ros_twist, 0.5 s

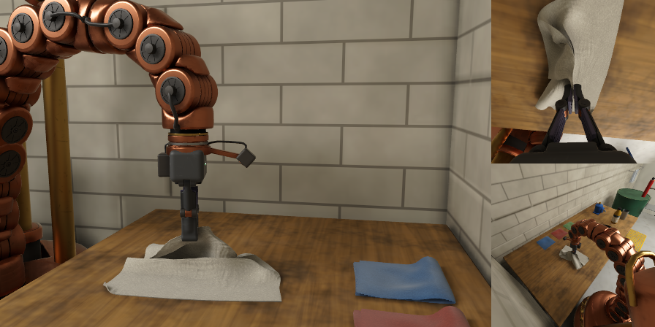R 458 285 78, 2 -1 -100, 85 -52 2, 2. Camera 1121 -24 297, -84 52 -15, 53 85 0

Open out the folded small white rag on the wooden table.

twist: {linear: {x: -0.079, y: 0.074, z: 0.088}, angular: {x: 0.02, y: 0.02, z: -0.16}}
gripper: {position: 0.000}
